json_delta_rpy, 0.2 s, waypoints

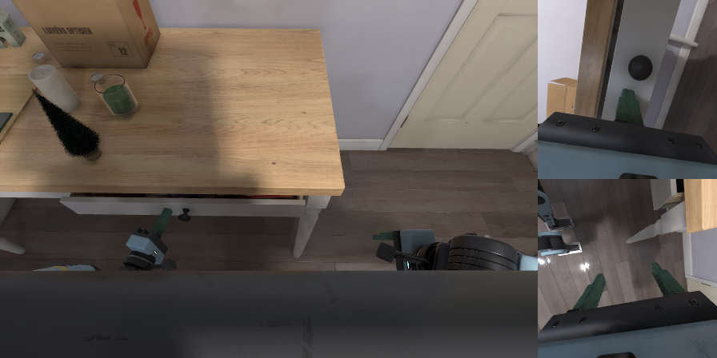R 305 -232 788, 29 21 -93, 95 0 30, 80. L 458 276 682, 97 -25 -8, -8 -1 -100, 0. Base. Head 0 58. Camera 164 0 1335, 53 0 -85, 0 -100 0

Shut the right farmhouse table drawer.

{"right": {"position": {"x": 0.5, "y": -0.1, "z": -0.1}}, "left": {"position": {"x": 23.2, "y": -1.0, "z": -0.1}, "rotation": {"roll": 0.0, "pitch": -0.5, "yaw": 0.0}}}
